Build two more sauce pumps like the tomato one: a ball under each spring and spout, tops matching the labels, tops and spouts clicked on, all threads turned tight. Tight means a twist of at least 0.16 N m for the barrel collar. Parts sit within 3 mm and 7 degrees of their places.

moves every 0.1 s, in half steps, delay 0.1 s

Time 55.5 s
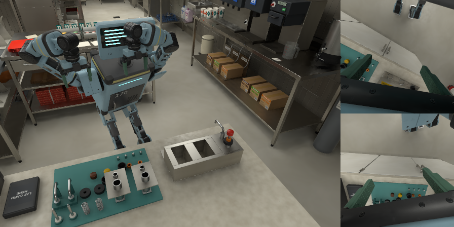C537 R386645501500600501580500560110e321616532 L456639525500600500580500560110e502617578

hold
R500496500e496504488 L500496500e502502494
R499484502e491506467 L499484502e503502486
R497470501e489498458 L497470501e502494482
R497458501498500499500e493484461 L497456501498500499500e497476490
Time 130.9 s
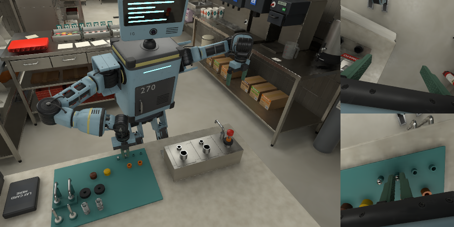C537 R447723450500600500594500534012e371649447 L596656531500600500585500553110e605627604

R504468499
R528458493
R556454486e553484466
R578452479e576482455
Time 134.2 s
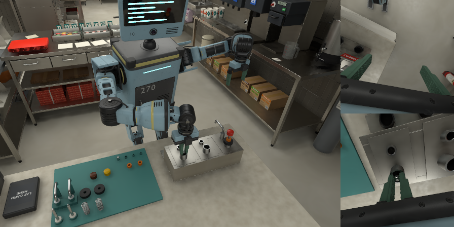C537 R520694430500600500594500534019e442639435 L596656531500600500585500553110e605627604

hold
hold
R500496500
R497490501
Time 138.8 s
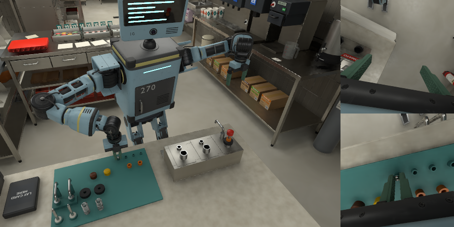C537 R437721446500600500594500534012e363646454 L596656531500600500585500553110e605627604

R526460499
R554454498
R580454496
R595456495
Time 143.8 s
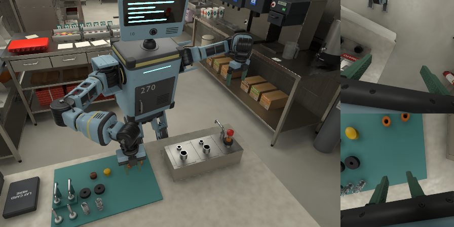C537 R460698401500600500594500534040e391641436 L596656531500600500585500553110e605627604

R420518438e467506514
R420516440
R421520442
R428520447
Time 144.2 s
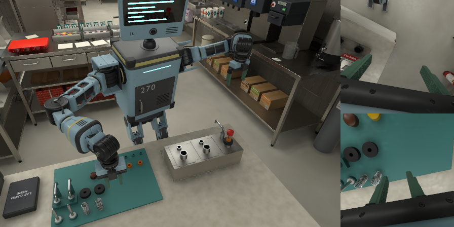C537 R442703388500600500594500534040e385643439 L596656531500600500585500553110e605627604

R438516453
R455514465
R472510477
R487504489
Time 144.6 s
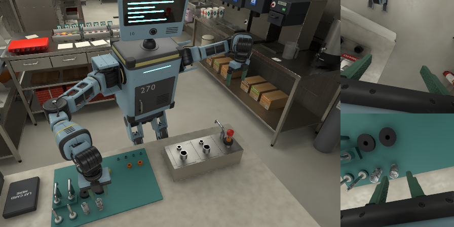C537 R432706380500600500594500534040e384644440 L596656531500600500585500553110e605627604

R493504495
hold
hold
hold
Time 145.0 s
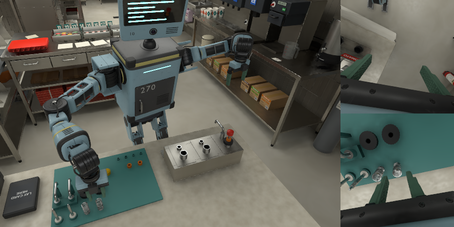C537 R431706379500600500594500534040e383644440 L596656531500600500585500553110e605627604

R501520498500500500494
R501540498
R500542500
R498532499
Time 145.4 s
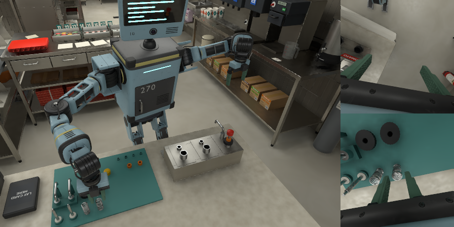C537 R431713379500600500594500534034e384647440 L596656531500600500585500553110e605627604

R500516500e503498499
R500506500
hold
hold
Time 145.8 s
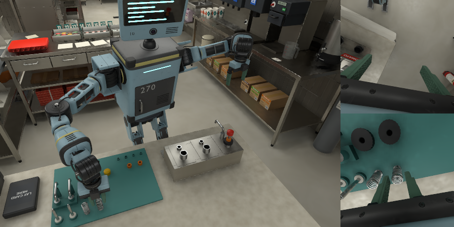C537 R431715379500600500594500534034e385647439 L596656531500600500585500553110e605627604

R500500500500500500466
hold
hold
hold
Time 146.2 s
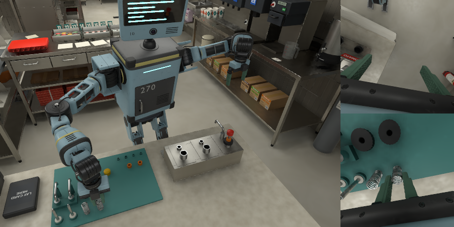C537 R431715379500600500594500534024e385647439 L596656531500600500585500553110e605627604

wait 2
R500476500
R505456504
R532452518
R561458532
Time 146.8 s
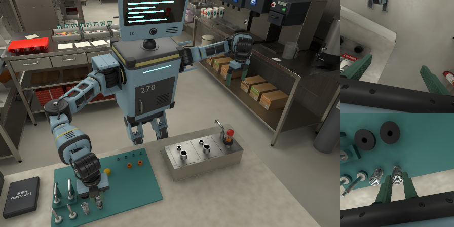C537 R432709379500600500594500534024e384644439 L596656531500600500585500553110e605627604

R579460541
R586462543
R590464545e537482486
R588466546e542480483
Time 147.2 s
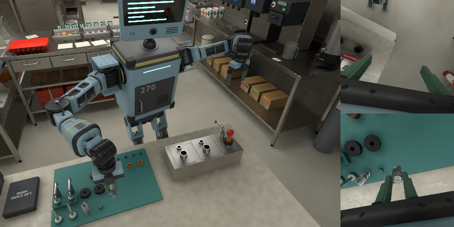C537 R450700388500600500594500534024e390642437 L596656531500600500585500553110e605627604

R588466546
R590468547
R590466545
R590468547
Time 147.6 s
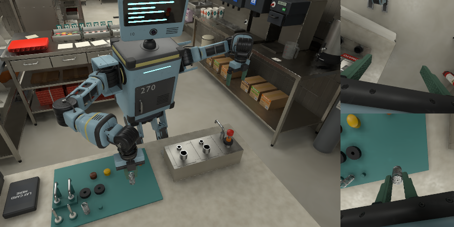C537 R469693399500600500594500534024e402639433 L596656531500600500585500553110e605627604

R590470547e565482491
R590470547e570480493
R590470547e573482496
R590474547e577486500
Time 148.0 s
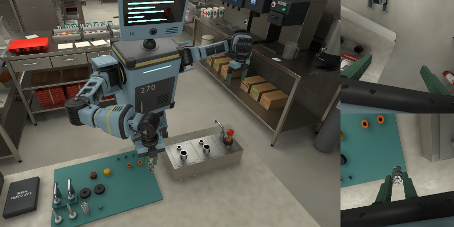C537 R489686409500600500594500534024e417635432 L596656531500600500585500553110e605627604

R591472547e580484503
R591474547e582484508
R591476547e585486513
R591474547e584484519
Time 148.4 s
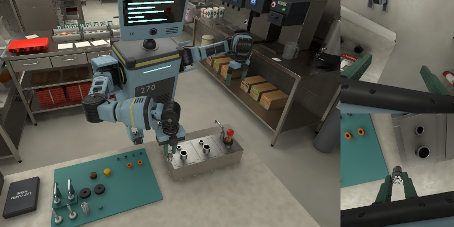C537 R509680420499600500594501534024e435632434 L596656531500600500585500553110e605627604

R591480549e587488524
R591482547e589488531
R593486548e590490538
R591490547e590492545
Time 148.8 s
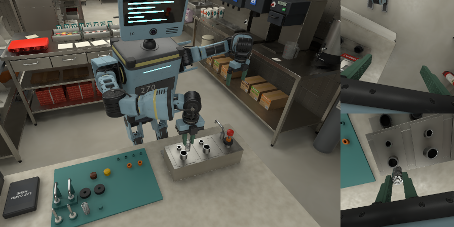C537 R529676430499600500594500534024e455629441 L596656531500600500585500553110e605627604

R585500543
R572508536
R550518526
R527520514
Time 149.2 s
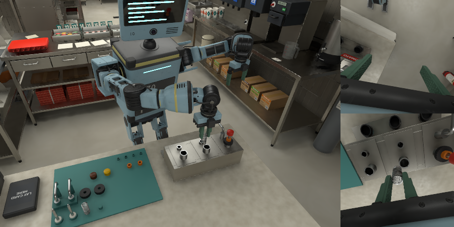C537 R546676440499600500594501534024e471630450 L596656531500600500585500553110e605627604

R511516506
R504510501
hold
hold
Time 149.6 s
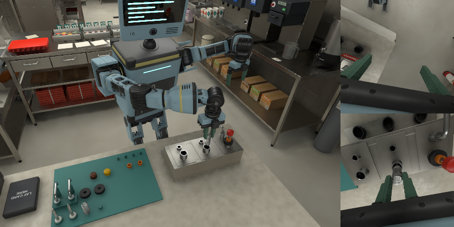C537 R548679441500600500594500534024e472631451 L596656531500600500585500553110e605627604

hold
R498516499
R499530497
R499538497
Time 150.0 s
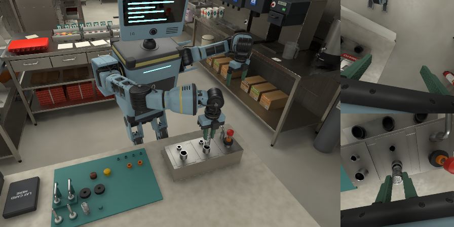C537 R548683441500600500594500534024e472633451 L596656531500600500585500553110e605627604

R500538500
R500540500
R500534500
R500526500
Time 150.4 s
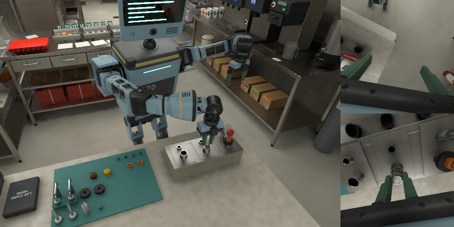C537 R548691441500600500594500534024e471638450 L596656531500600500585500553110e605627604

R500518500e500502500
R500510500
hold
R500502500
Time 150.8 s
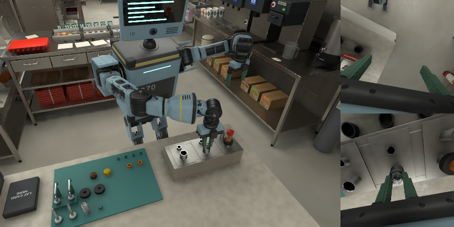C537 R548694441500600500594500534024e471638450 L596656531500600500585500553110e605627604

hold
hold
hold
R500498500500500500517
hold
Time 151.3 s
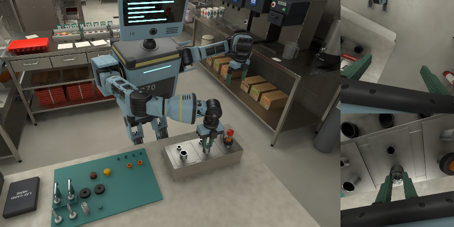C537 R548694441500600500594500534026e471638450 L596656531500600500585500553110e605627604

R500500500
hold
R500500500
R500496500
R491488495
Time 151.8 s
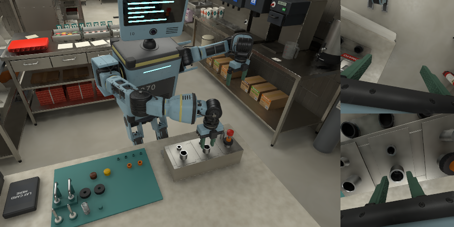C537 R548694441500600500594500534041e471638450 L596656531500600500585500553110e605627604

R475478487
R452478474
R428484464
R410492455
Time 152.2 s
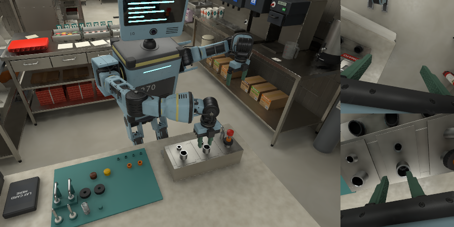C537 R541690437500600500594500534041e461636443 L596656531500600500585500553110e605627604

R404496453e408492455
R404500453e407494463
R405502451e409500470
R405504451e411502477
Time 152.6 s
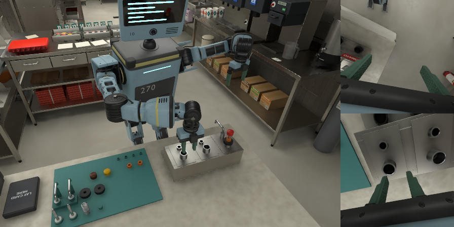C537 R520689426500600500594500534041e440636434 L596656531500600500585500553110e605627604

R404508453e412504484
R404508453e415506489
R405508451e415506493
R405510451e420506499
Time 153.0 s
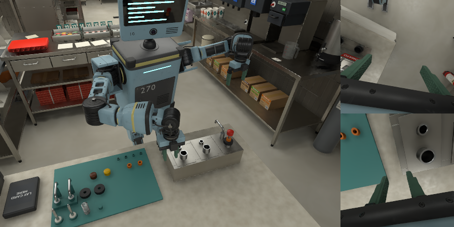C537 R499690415500600500594500534041e421637432 L596656531500600500585500553110e605627604

R405510451e422506504
R405510451e425506507
R404516453e429508509
R407514452e434506513
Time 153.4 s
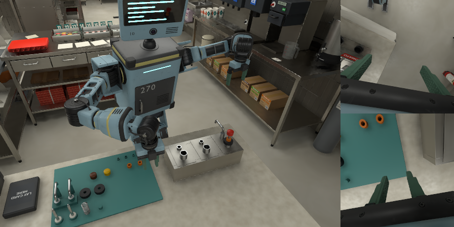C537 R478693405500600500594500534041e404638433 L596656531500600500585500553110e605627604

R407512452
R404514453
R404518453
R405516451
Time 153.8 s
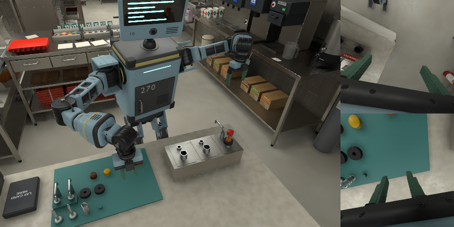C537 R457696394500600500594500534041e391640437 L596656531500600500585500553110e605627604

R405516451
R407518452e465502515
R406520454e470500513
R412520456
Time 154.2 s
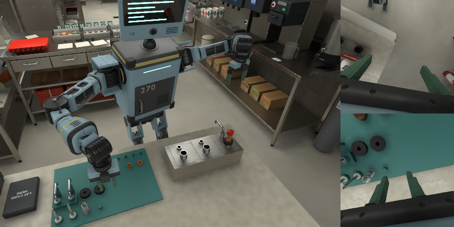C537 R436700383500600500594500534041e383641440 L596656531500600500585500553110e605627604

R419522459
R435520467
R457520478
R477514488
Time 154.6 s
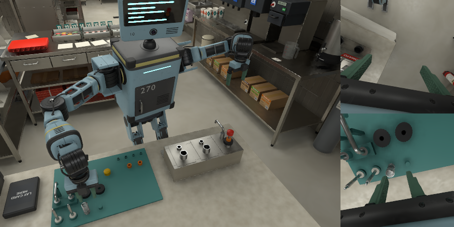C537 R420705375500600500594500534041e380643441 L596656531500600500585500553110e605627604

R489510494
hold
R500502500
R500500500
